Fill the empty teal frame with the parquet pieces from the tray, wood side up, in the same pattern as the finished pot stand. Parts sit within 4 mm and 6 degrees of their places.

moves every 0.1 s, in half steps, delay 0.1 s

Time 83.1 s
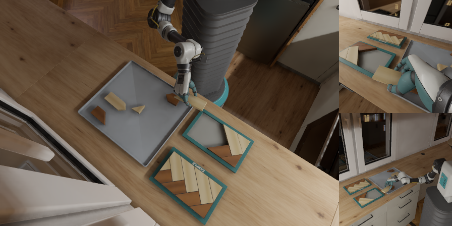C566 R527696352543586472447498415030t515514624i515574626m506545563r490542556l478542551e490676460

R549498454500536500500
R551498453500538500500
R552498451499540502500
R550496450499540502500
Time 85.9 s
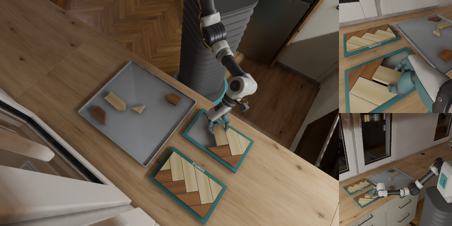C566 R555704317524584452403519487030t515514624i515574626m506545563r490542556l478542551e552666423

R499506502499500496500
R501506503
hold
R501498503
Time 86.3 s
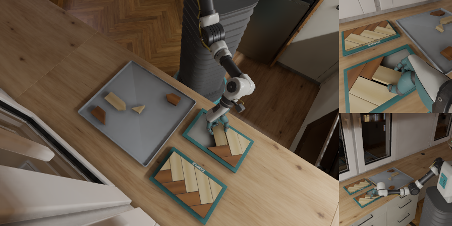C566 R554706317527583452404524487030t515514624i515574626m506545563r490542556l478542551e551666423

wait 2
Rt500507500i501493499r500501500
R503494503t500502500i500498500
R505494504t500499500i500501500r500499500
R509492505t500497500i500503500r500499500
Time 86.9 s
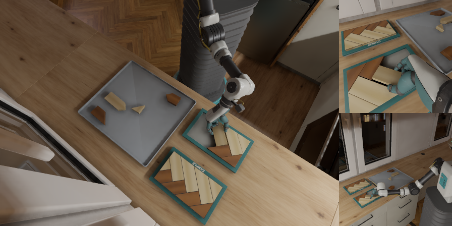C566 R555706317527584452404524487031t515514624i515575626m506545563r490543556l478542551e551666423

R512492507t500495500i500505500
R519490507t500485500i500518500m500499505r500499504l500498504
R523492508t500489500i500516500m500498507l500499503
R523492506t500493500m500498507r500499507l501498506
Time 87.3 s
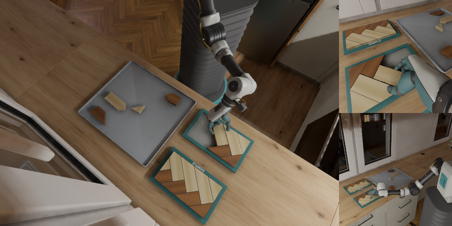C566 R557705318527583452404524487046t515504625i515587626m506544566r490541558l478541553e553666423

R517494506t500499500i500502500m500500506l501499503
R509494503m500501504r500500504l500500502
Rt500501500i500499500m500501503l500500502
R501492503r500500502l500499502
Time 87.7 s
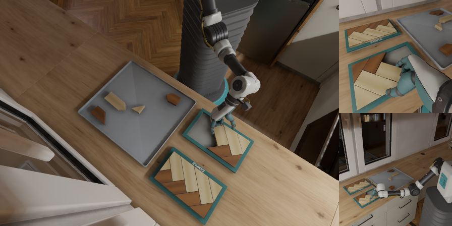C566 R560704318527584452404524487053t515501625i515593626m506543573r490540564l478540556e554666423

R499474502i500499499l501499503
R492454504500496500500
R462448505499484504500r500500501
R428456510498472506500
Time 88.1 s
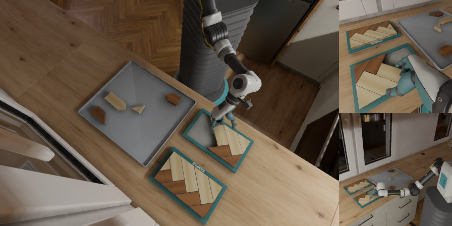C566 R560700318528583452404524486051t515501625i515592625m506544574r490540566l479539559e554666423

R406474513497464508500
R402484513495460509500
R397494514495458509500
R400496512495458509500
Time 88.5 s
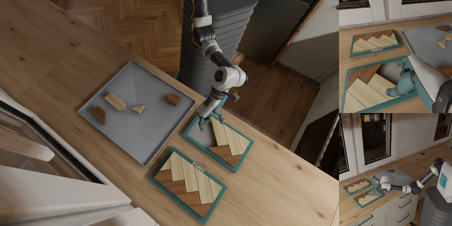C566 R544695320534584458408519465051t515501625i515592625m506544574r490540566l479539560e539672427

R402496513495460507500
R402496513494460506500
R402496513492460505500
R400496512492458505500
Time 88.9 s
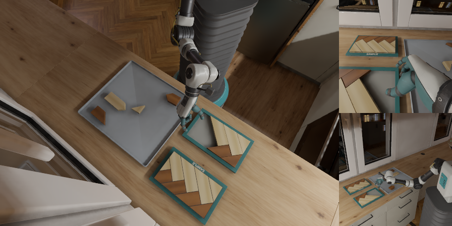C566 R524695323540585465421513440051t515501625i515592625m506544574r490540566l479539560e513674432

R402494513492460505500
R404494512492460505500
R415496512492464504500
R428496510495470502500
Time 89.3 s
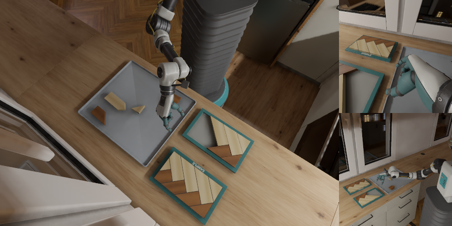C566 R502695326546585474444505418051t515501625i515592625m506544574r490540566l479539560e479660440

R446496508496478501500
R462496505496486501500
R482498504497492501500
R495498502
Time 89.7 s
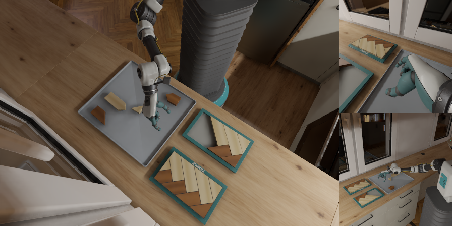C566 R492695327549584478456502410051t515501625i515592625m506544574r490540566l479539560e470652441

hold
hold
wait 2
R504498501
hold
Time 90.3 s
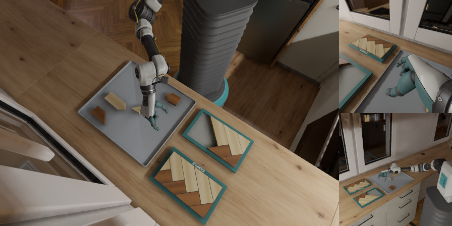C566 R491695327549584478456502410051t515501625i515592625m506544574r490540566l479539560e470652441

hold
hold
B500498498
B500491493
B499482485
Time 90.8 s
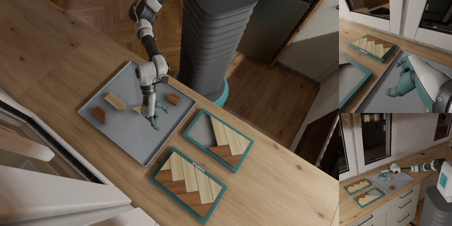C566 R491695327549584478456502410051t515501625i515592625m506544574r490540566l479539560e469652442

B499473478
B498466472
B498461469
B497459466
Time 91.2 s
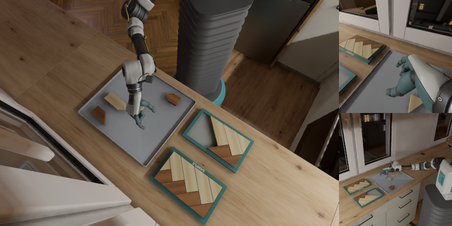C566 R468695329547584475450502413051t515501625i515592625m506544574r490540566l479539560e452652445

B497459466
B497462468
B498467472
B499474478
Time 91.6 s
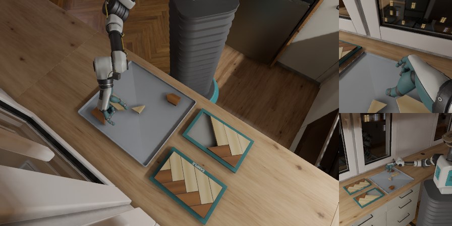C566 R436695335545584470442502419051t515501625i515592625m506544574r490540566l479539560e433652452

B499481485
hold
hold
hold
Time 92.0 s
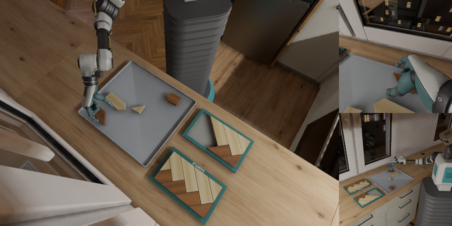C566 R424696337544584469439502421051t515501625i515592625m506544574r490540566l479539560e426651455

hold
hold
hold
R486498508498494499500
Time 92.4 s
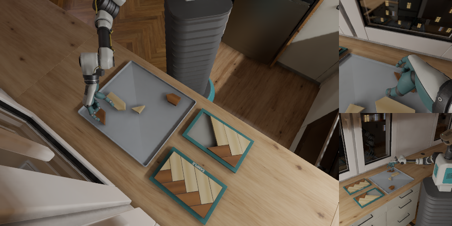C566 R426695338543585469439502421051t515501625i515592625m506544574r490540566l479539560e426651455

R474496512497488501500
R460496517497482503500
R451498518495480502500
R453506517496482501500
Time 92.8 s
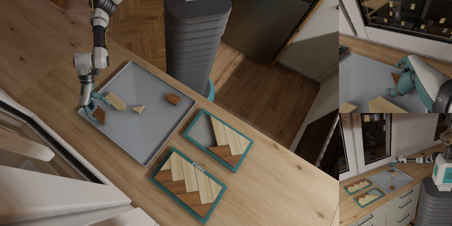C566 R419695339546584471446500416051t515501625i515592625m506544574r490540566l479539560e422644456

R465514515496486501500
R481516510497490501500
R493514508
R500508506
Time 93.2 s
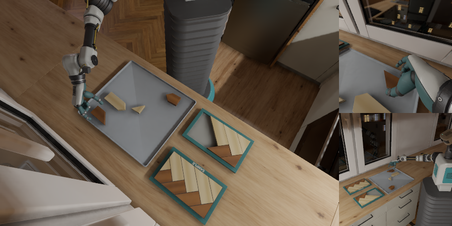C566 R413699341548584474454498411051t515501625i515592625m506544574r490540566l479539560e422644454

R502504505
hold
hold
hold
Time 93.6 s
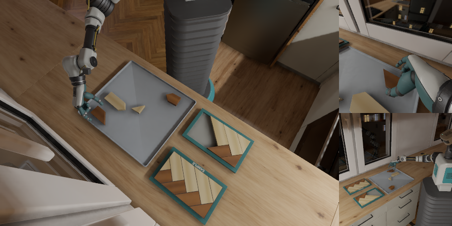C566 R413700341548584474455498411051t515501625i515592625m506544574r490540566l479539560e423645454

R505512508t500504500i500493501
R509528512
R509534510t500504500i500494500
R506526506t500504500i500496500
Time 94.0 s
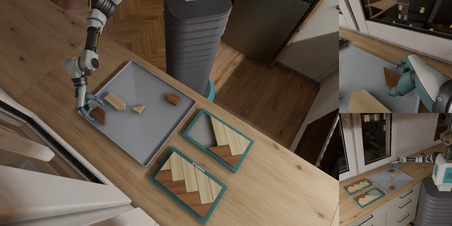C566 R413704342548584474455498411045t515505625i515586626m506544574r490540566l479539560e424647454

R504514506t500504500i500496500
R502506505t500504500i500495500
Rt500504500i500495500
R502496505i500495500
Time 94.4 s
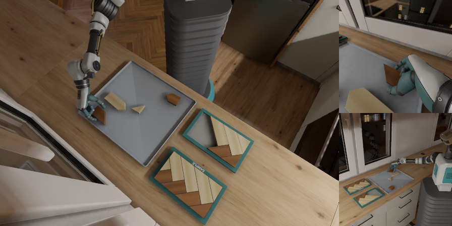C566 R414708342548584474455498411037t515509625i515580625m506544574r490540566l479539560e426650453

R502496505t500504500i500495500
Rt500504500i500495500
Rt500504500i500495500
Rt500501500i500498500
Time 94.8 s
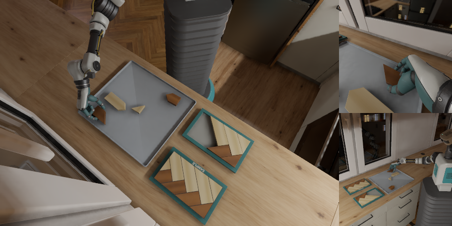C566 R414708342548584474454498411032t515512625i515576626m506544574r490540566l479539560e426650453

Rt501505500i501494499m500500499r500500498l500501499
Rt501508499i501491498m500500497r500500497l500500497
Rt501509499l501500497
Rt500510499i500491499m500500497r500500497l501500497
Rm500500497r500500497l501501497
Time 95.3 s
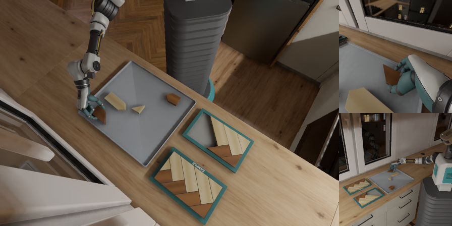C566 R414708342548584474454498411031t515513624i515574625m506544571r490540563l479539557e426650453

Rm500500497
Rt501510499m500500497r500500497l500500498
R501494509m500500497l500500498
Rm500500497r500500497l500500498
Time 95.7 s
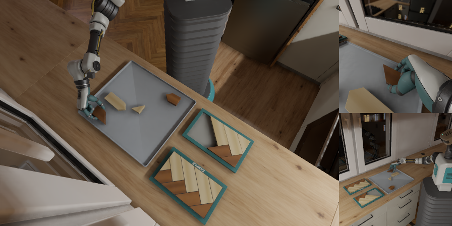C566 R414708342548584474454498411030t515513624i515574626m506544567r491540560l479540554e426650453

hold
R502494505t501509499m500500497r499501498l500501499
hold
hold
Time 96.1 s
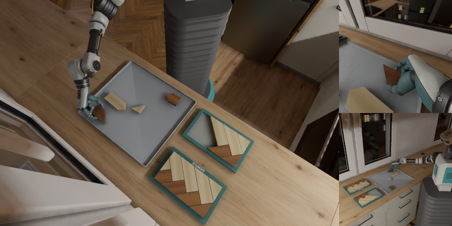C566 R414707342548584474454498411030t515513624i515574626m506544564r490541557l479541552e426649454

R502472505500502500500m500501499r500501499l500501499
R504452506500504500500
R513444505502514501500
R526450505502526501500r500502499
